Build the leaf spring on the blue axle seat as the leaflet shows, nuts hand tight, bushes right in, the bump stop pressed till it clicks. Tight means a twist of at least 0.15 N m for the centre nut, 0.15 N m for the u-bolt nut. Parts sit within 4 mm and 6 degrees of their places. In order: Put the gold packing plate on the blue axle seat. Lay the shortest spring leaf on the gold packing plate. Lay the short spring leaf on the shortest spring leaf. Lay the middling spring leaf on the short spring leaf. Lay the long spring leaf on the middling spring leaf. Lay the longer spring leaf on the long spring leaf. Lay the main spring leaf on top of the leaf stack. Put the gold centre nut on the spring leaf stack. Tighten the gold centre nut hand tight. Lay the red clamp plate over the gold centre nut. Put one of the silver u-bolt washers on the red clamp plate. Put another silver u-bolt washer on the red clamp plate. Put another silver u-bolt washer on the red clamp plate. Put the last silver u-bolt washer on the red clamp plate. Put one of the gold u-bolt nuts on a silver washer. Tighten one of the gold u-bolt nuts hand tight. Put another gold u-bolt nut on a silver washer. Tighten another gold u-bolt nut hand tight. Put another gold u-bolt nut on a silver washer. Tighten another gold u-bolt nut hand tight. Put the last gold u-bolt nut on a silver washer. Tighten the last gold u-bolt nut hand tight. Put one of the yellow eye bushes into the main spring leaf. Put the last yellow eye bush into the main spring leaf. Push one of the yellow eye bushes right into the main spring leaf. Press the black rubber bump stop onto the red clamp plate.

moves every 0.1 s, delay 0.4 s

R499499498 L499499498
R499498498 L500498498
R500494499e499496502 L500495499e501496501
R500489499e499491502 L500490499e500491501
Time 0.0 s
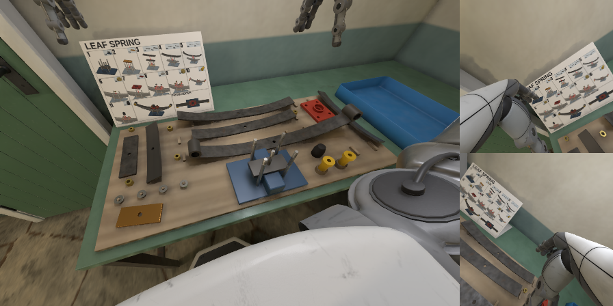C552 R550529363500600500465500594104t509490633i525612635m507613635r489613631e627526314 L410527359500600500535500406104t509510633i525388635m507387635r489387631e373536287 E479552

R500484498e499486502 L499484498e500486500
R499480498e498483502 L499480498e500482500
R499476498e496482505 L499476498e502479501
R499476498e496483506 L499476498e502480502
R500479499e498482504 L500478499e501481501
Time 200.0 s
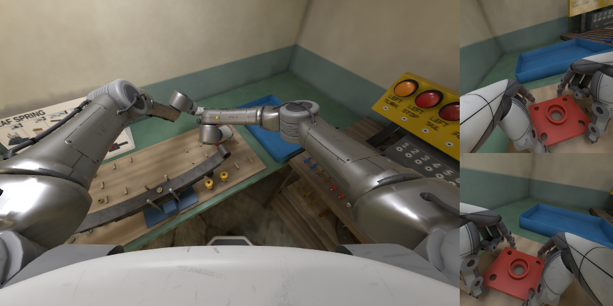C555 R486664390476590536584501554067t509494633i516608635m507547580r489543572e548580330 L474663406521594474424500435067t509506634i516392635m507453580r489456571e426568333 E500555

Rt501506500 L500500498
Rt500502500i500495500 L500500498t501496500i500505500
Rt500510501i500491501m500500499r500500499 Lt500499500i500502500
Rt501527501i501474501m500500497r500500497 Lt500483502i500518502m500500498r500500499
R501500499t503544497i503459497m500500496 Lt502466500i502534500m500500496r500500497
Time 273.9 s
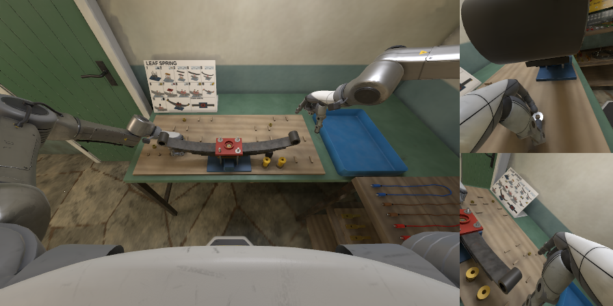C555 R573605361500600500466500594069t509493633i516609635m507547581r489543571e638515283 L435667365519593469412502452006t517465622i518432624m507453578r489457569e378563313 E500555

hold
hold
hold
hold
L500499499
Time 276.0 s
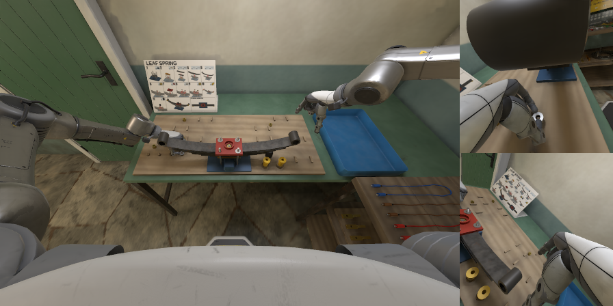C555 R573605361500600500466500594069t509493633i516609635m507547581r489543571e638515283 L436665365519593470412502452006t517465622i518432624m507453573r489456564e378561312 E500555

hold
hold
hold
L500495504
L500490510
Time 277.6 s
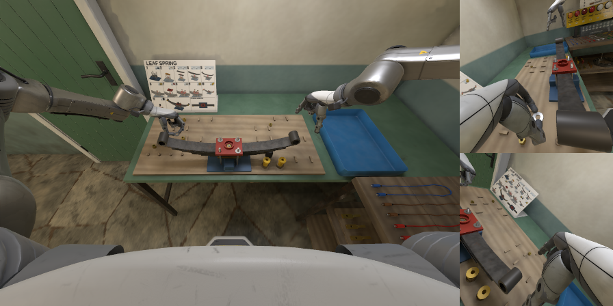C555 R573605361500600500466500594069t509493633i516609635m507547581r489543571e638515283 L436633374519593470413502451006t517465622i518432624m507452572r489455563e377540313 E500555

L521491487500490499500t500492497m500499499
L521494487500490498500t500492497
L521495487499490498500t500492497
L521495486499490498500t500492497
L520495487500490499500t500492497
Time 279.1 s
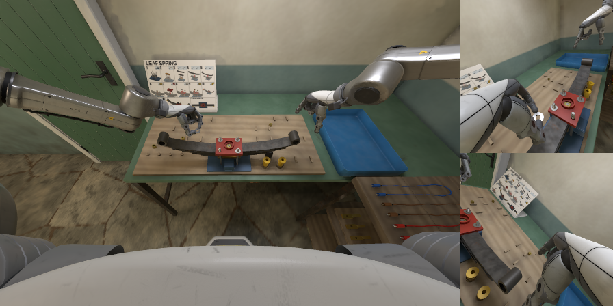C555 R573605361500600500466500594069t509493633i516609635m507547581r489543571e638515283 L467618359537591482448505415007t517465623i519433624m507451568r489453561e372528306 E500555

L518496488500491499500t500491497
L518496488500491499500
L518499488500492499500e511506512
L517503489500492499500e512510513
L516508490500492499500t500493497i501507497e513515514
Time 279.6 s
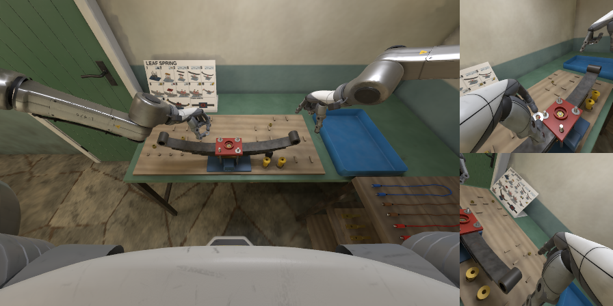C555 R573605361500600500466500594069t509493633i516609635m507547581r489543571e638515283 L477616354541590488463505407007t517465623i518433624m507451568r489453561e374530309 E500555

L514513491500493499500t500493498i501506498e511520513
L510521493500496499500t500496498i500504498m500501501e510526511
L505528495500498500500m500501502r500501502e507530508
L501527497m500501503e504527505
L500521498t500496499r500501502e503520503
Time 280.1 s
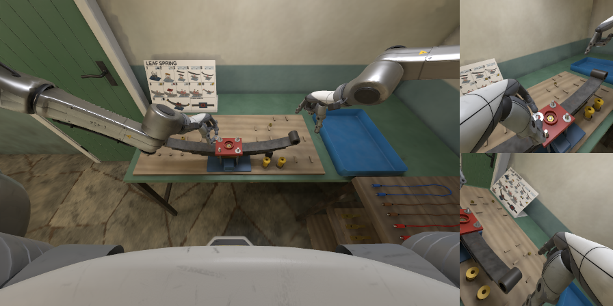C555 R573605361500600500466500594069t509493633i516609635m507547581r489543571e638515283 L486619349544590494477505403007t517465623i518433624m507451568r489453561e380536315 E500555

L500511499e502511502
L499504499e500505501
hold
L499499498
hold
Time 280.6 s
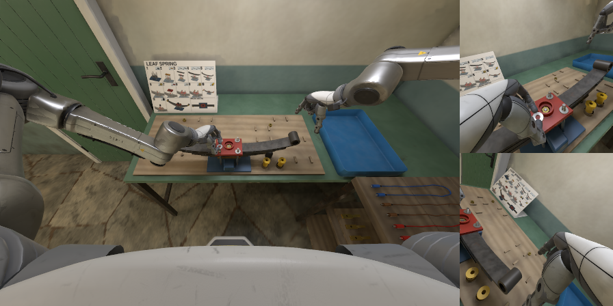C555 R573605361500600500466500594069t509493633i516609635m507547581r489543571e638515283 L488631348544590495478505403007t517465622i518433624m507452571r489455563e382547317 E500555

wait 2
L499504500
L498509500
L499513500
L499514499e504513502
L500512499e504511502
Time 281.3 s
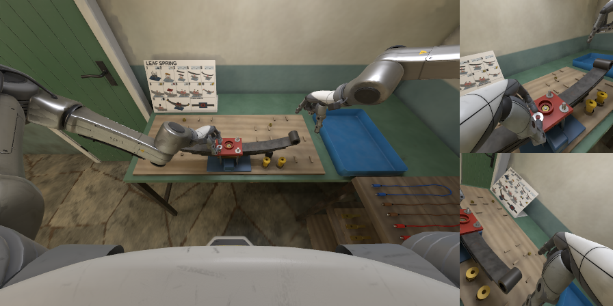C555 R573605361500600500466500594069t509493633i516609635m507547581r489543571e638515283 L488631348544590495478505403007t517465623i518433624m507452571r489455563e382548317 E500555

L500509499e502508501
L499505499e501506500
Le500502500
Lt500496499m500500501r500500501
Lt500495499i501505498
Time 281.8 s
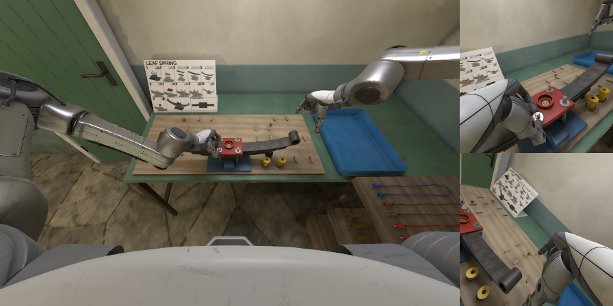C555 R573605361500600500466500594069t509493633i516609635m507547581r489543571e638515283 L488637349544590495478505403007t517465623i518433624m507452571r489455563e382553318 E500555

Lt500494499i501506498m500500499r500500499
Lt500493498i501507497m500500498r500499498
Lt500493498i501508497m500500497
Lt500492497m500499498r500499498
Lt500494498i501507497
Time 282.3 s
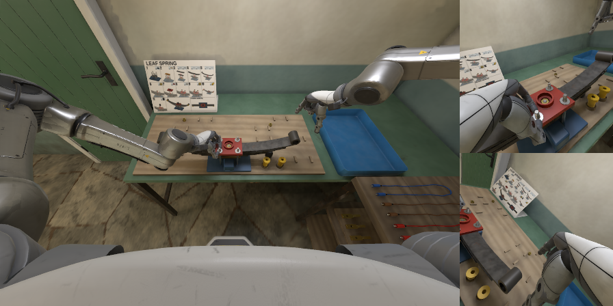C555 R573605361500600500466500594069t509493633i516609635m507547581r489543571e638515283 L487638349544590495478505403006t517465622i518432624m507452572r489455564e382554318 E500555

Lt500498499i500502499m500500501r500501500
Lt500501500i500499500r500501501
hold
Lt500502500i500499500
Li500498500
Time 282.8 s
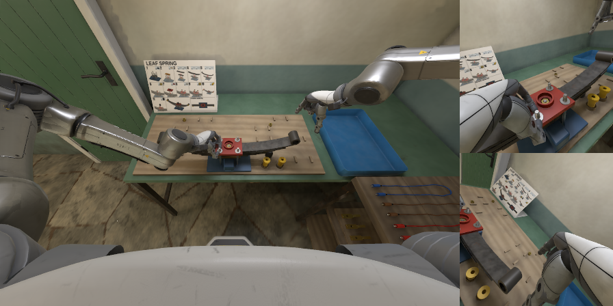C555 R573605361500600500466500594069t509493633i516609635m507547581r489543571e638515283 L487638349544590495478505403007t517465622i518432624m507451569r489454561e382554318 E500555

Lt499505501i499497500
Lt498510501i499494500m500501503r500501503
Lt498511501m500501506r500501506
Lt498510500m500501508r500501506
Lm500500506r500501505
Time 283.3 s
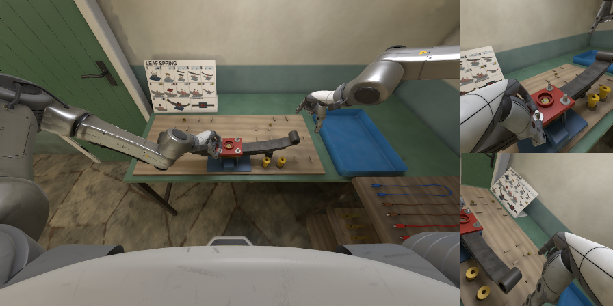C555 R573605361500600500466500594069t509493633i516609635m507547581r489543571e638515283 L487638349544590495478505403009t517466622i518430624m507452570r489454562e382554318 E500555

Lt500499500m500500504r500501504
L500498499
L499491499t501497500
L497483500500499500500i500501500m500500501
L487479502500498501500t500499500
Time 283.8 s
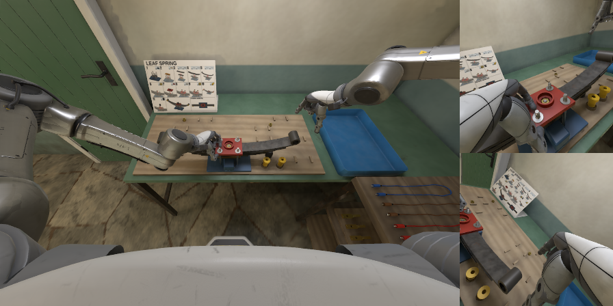C555 R573605361500600500466500594069t509493633i516609635m507547581r489543571e638515283 L487638348544590495478505403022t515477622i517425624m507453579r489457570e382554317 E500555

L476479506500498503500t500496499i501505498m500500499r500500499e488470491
L464481510501497505500t500499500i500501500m500499500r500500501e484467486
L455483513501496507500t500497499i500503499r500500499e483466482
L451485513500496507500t500500501i500498501m500500501r500500501e483469479
L450486514500496507500e484470478
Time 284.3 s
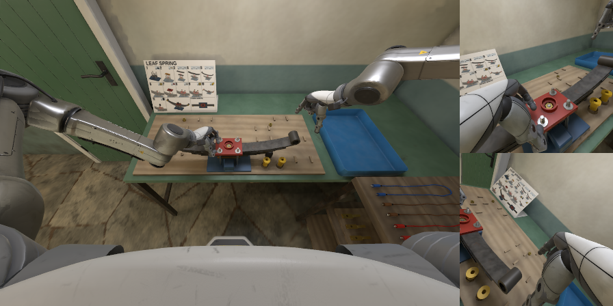C555 R573605361500600500466500594069t509493633i516609635m507547581r489543571e638515283 L482631350542590496480505402017t516474622i517427623m507453580r489457571e379545315 E500555

L450486514500495508500e487472479
L451485515500495508500e488474479
L451485515500495508500e486480477
L451486514500496507500e484487475
L451486514501496507500e487489477
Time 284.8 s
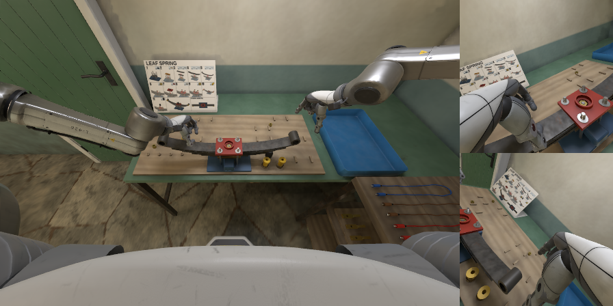C555 R573605361500600500466500594069t509493633i516609635m507547581r489543571e638515283 L457623358531595500487504401017t516472623i518426624m507453580r489457572e369529303 E500555

L451485514501495508500e489491479
L450486514500495508500e491493481
L451489514500495508500e491496483
L451492515501495508500
L450498515501495508500
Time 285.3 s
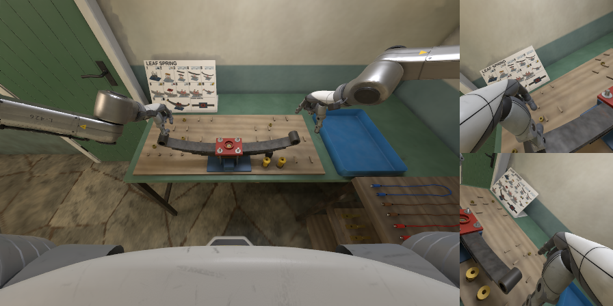C555 R573605361500600500466500594069t509493633i516609635m507547581r489543571e638515283 L431616366519598503495504400017t516472623i518426624m507453580r489457572e362522290 E500555

L451506515501495508500e495507495
L455515513500496507500
L467530509500497505500
L482543505501498504500
L493552501
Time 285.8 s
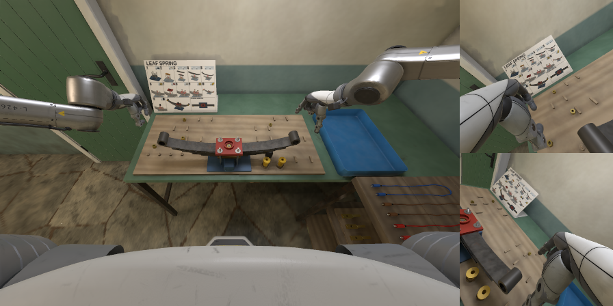C555 R573605361500600500466500594069t509493633i516609635m507547581r489543571e638515283 L404614375506600504503504400017t516472623i518426624m507453580r489457572e357522283 E500555

L499554499
L501554498e504539516
L502554498
L502550498
L502546498
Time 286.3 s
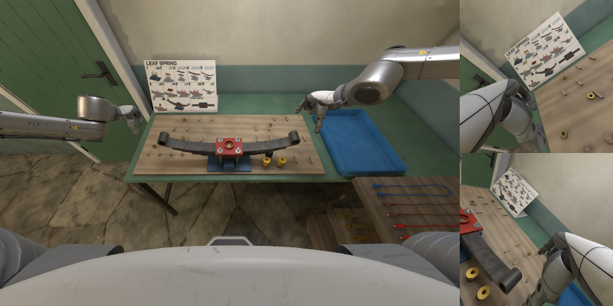C555 R573605361500600500466500594069t509493633i516609635m507547581r489543571e638515283 L394636378500600504506504400017t516472623i518426624m507453580r489457572e357536288 E500555

L502535498
L502524498
L501512498
hold
hold
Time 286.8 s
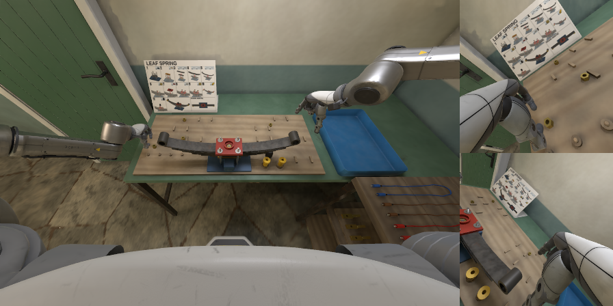C555 R573605361500600500466500594069t509493633i516609635m507547581r489543571e638515283 L395661377500600504506504400017t516472623i518426624m507453580r489457572e359555292 E500555

L501499499
hold
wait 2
L502504500500501500500
L503510500500502500500
L502512500e505509506
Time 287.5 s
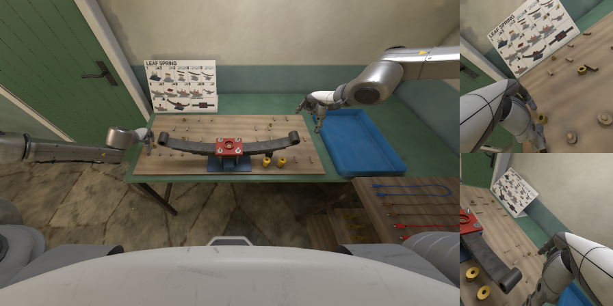C555 R573605361500600500466500594069t509493633i516609635m507547581r489543571e638515283 L395664377500600504506504400017t516472623i518426624m507453580r489457572e360558292 E500555

L500510500500501500500
hold
L500501499
hold
Lt501496500i500504500
Lt501495500i500505500
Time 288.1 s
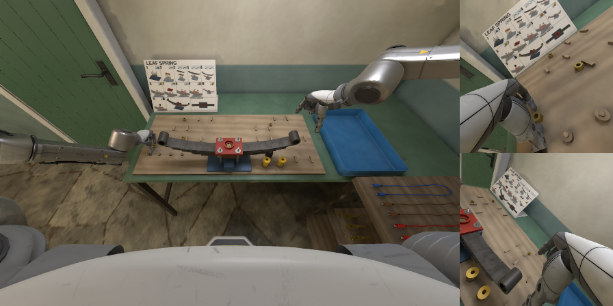C555 R573604361500600500466500594069t509493633i516609635m507547581r489543571e638515283 L396669378500600504504504400017t516473622i518426624m507453580r489457572e361561294 E500555

Lt501495500i500505500
Lt501495500i501505500
Lt501495500i501505500
Lt501495500i501505500
Lt500499499i500502499
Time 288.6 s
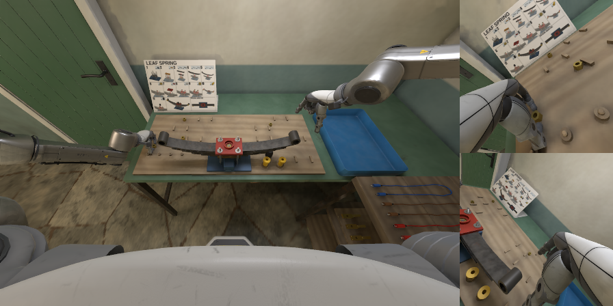C555 R573604361500600500466500594069t509493633i516609635m507547581r489543571e638515283 L395669378500600504504504400011t516469622i518430624m507453580r489457572e361561294 E500555

Lt500496498i500505497m500500498r500500498
Lt500492497i501509496m500500496r500500497
Lt501490497i502509496r500500497
Lt501491497m500500497r500500497
L500495499t500491498m500500497r500500497
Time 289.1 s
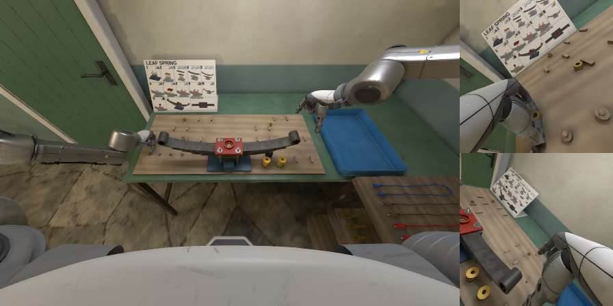C555 R573604361500600500466500594069t509493633i516609635m507547581r489543571e638515283 L395669378500600504504504400006t517465622i518434623m507453580r489457571e361561294 E500555

L500489499t501491498m500500497r500500497
L500482500t501491498m500500497r500500497
L501478499t501491497m500500497r500499497
L501472499
L500466499t501491497m500500497r500499497
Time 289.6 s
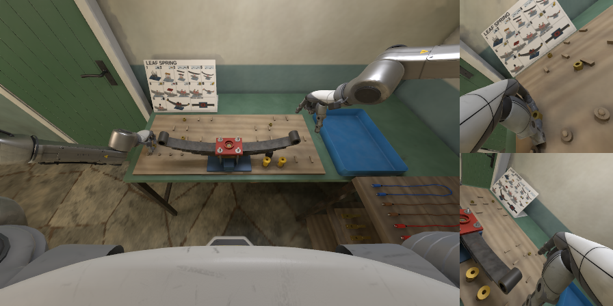C555 R573604361500600500466500594069t509493633i516609635m507547581r489543571e638515283 L395667378500600504504504400004t517464622i519434623m507453574r489457566e361560293 E500555

L499461499e498467498
L500459499
L501459500t501491497m500499498r500499499
L501460499
L500460499
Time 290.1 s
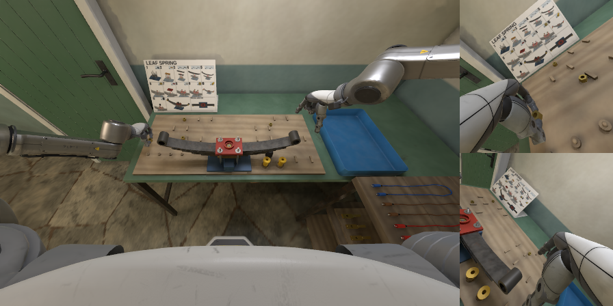C555 R573604361500600500466500594069t509493633i516609635m507547581r489543571e638515283 L395652378500600505504505400004t517464622i519434623m507453570r489455562e359548291 E500555

L500461499e501471494
L500462499e503472496
L500462499e503474495
L500463499
L501463499
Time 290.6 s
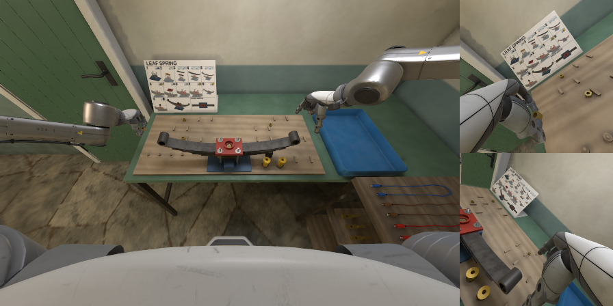C555 R573605361500600500466500594069t509493633i516609635m507547581r489543571e638515283 L395632378500600505504505400005t517464622i519434623m507452568r489454561e357533287 E500555

L505464499e500486492
L509468498499501500500
L519475496499503500500
L530483495500504500500
L539494494500505500500
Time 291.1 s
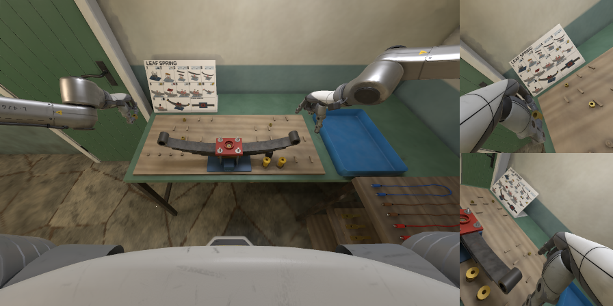C555 R573605361500600500466500594069t509493633i516609635m507547581r489543571e638515283 L396613378500600505504505400005t517464622i519434623m507452568r489454561e357521282 E500555

L544505494500506500500
L546513493500506500500e512506526
L547514492500507499500e515506528
L547514492500507499500
L548514492500507499500
